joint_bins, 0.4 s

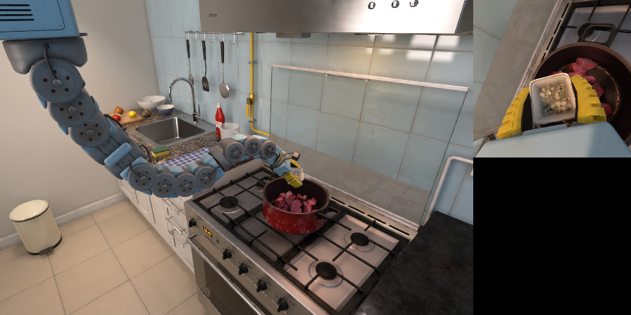R joints 8 10 7 22 3 -25 -136, 808 -220 1042, 65 -28 -71, -67 -65 -35, 60. Torso joints 432. Base. Camera 16 -795 1621, 56 69 -45, 77 -64 -3

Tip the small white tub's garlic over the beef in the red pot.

128 128 128 128 128 128 128 156 128 128 127 128
